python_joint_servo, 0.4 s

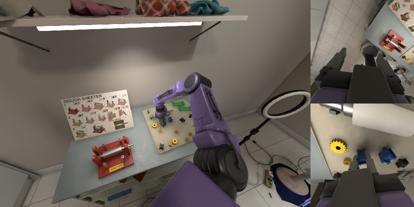R joints 116 44 12 80 -29 -67 18, 456 -457 41, -26 -1 -96, 4 -100 0, 25. L joints 154 18 15 67 14 -111 42, 550 301 475, 0 0 -100, 0 -100 0, 94. Torso joints 796. Base. Head -42 42. Camera 112 -56 718, 55 -50 -67, -67 -74 0
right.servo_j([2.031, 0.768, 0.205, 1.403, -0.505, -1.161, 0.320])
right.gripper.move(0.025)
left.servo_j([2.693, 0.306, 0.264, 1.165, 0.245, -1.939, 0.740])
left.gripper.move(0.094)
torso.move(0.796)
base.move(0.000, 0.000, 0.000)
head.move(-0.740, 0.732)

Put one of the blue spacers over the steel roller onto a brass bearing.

right.servo_j([2.123, 0.775, 0.171, 1.448, -0.492, -1.206, 0.341])
right.gripper.move(0.015)
left.servo_j([2.695, 0.307, 0.263, 1.167, 0.244, -1.938, 0.739])
head.move(-0.739, 0.732)
